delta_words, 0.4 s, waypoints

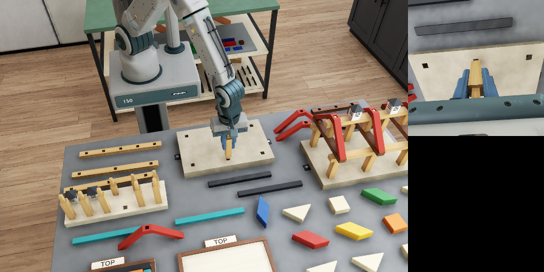R 51 862 773, 0 100 0, -98 0 -19, 19. Base. Camera 1816, -3 73 69, 100 4 0

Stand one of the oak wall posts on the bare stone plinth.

R down 28 tipaway 0 close 19 B500500500
